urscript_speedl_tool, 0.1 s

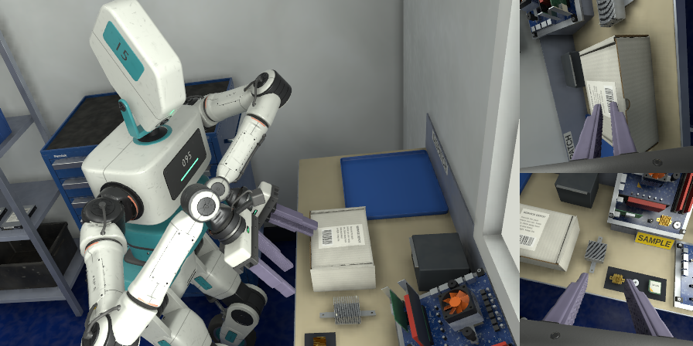R -72 756 701, 50 87 0, 0 0 -100, 60. L -10 832 929, 83 55 -8, -55 84 5, 13. Base. Camera 946, -10 57 82, 99 17 0

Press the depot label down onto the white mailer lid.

speedl(in_tool([0.000, 0.000, 0.000, 0.00, 0.00, 0.00]), a=5) # right
rq_move(136) # right
speedl(in_tool([0.002, -0.121, 0.106, -0.18, 0.00, 0.01]), a=5) # left
rq_move(229) # left
set_base([0.000, 0.000, 0.00])
